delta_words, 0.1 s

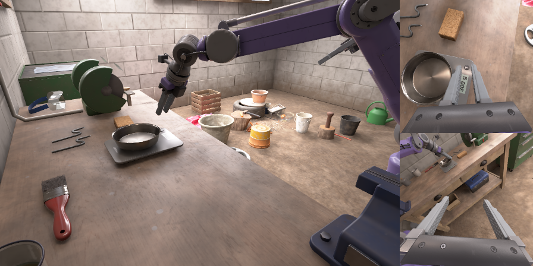R 503 125 978, -85 50 -17, 6 42 91, 80. L -131 263 768, -40 84 35, 65 0 76, 22. Camera 363, -1 42 91, 100 1 0

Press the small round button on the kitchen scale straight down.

R right 0 L right 21 up 34 near 18 open 33
